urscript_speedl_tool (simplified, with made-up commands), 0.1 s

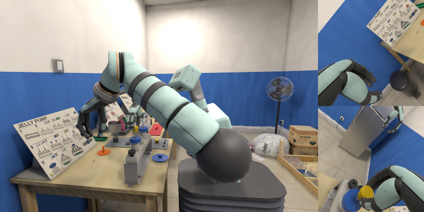R -116 233 749, 1 100 -3, -48 -2 -88, 24, tips 12 21 105, 17 58 105, 4 58 105. L -182 158 444, 0 100 -1, 97 0 -24, 20, tips 12 -23 104, 17 -56 106, 3 -55 105. Base. Camera 467, 0 18 98, 100 2 0

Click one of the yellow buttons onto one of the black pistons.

right: speedl(in_tool([0.000, 0.000, 0.000, 0.00, 0.00, 0.00]), a=5)
right: rq_move(163)
right: set_thumb([0.000, -0.022, 0.001])
right: set_index([0.002, 0.025, 0.001])
right: set_middle([-0.001, 0.025, 0.001])
left: speedl(in_tool([0.000, 0.000, 0.000, 0.00, 0.00, 0.00]), a=5)
left: rq_move(193)
left: set_thumb([0.000, 0.000, 0.000])
left: set_index([0.000, 0.000, 0.000])
left: set_middle([0.000, 0.000, 0.000])
set_base([0.000, 0.000, 0.00])
